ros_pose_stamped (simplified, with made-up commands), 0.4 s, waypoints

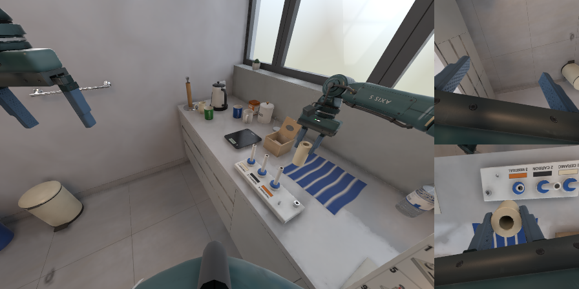R 515 -320 273, -16 20 -97, 80 60 -1, 40. L 380 318 461, 0 0 -100, 0 100 0, 110. Base. Camera 116 1 604, 79 -1 -62, -1 -100 0
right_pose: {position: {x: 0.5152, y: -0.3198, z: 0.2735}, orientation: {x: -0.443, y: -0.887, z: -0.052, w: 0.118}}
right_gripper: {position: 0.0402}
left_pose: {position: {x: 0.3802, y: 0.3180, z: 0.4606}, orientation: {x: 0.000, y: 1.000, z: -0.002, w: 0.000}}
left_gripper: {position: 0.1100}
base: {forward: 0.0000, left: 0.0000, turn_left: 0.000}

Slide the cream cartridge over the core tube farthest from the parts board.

right_pose: {position: {x: 0.5147, y: -0.3217, z: 0.2732}, orientation: {x: -0.440, y: -0.889, z: -0.055, w: 0.116}}
right_gripper: {position: 0.0302}
left_pose: {position: {x: 0.3793, y: 0.3164, z: 0.4619}, orientation: {x: 0.000, y: 1.000, z: -0.001, w: 0.001}}
base: {forward: 0.0496, left: 0.0109, turn_left: 0.064}
